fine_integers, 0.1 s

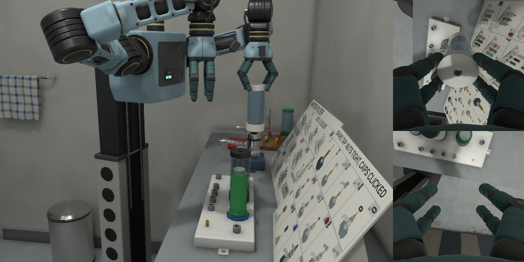R 352 -303 350, -1 0 -100, 45 -89 0, 56, tips 19 -36 131, 19 36 131, -19 36 131, -19 -36 131. L 419 -21 341, 0 1 -100, 87 50 0, 38, tips 19 26 130, 19 -28 131, -19 -28 131, -19 27 131. Base. Camera 675 -1070 464, -39 89 -24, 92 40 0
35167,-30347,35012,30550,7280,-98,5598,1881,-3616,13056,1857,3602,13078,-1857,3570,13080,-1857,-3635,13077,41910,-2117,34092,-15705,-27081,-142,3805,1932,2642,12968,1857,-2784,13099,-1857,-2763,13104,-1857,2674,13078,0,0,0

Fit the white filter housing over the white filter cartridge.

35171,-30330,35013,30550,7280,-97,5686,1880,-3638,13058,1857,3677,13082,-1857,3604,13082,-1857,-3693,13080,40402,-7651,32978,-15756,-27154,5,2307,1846,-123,11792,1857,1592,10661,-1857,1613,10711,-1857,-1601,10735,-2,4,1
